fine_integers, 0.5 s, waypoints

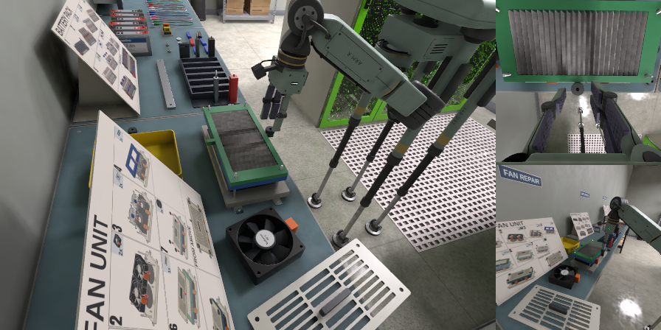R 739 185 131, 10 0 -100, 0 -100 0, 42. Base. Camera 1015 690 513, -29 -65 -70, -94 31 9
73944,18533,13128,31340,-3,1516,4237,0,0,0

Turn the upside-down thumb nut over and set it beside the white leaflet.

74310,18563,13095,31405,-50,48,4237,-7,0,1
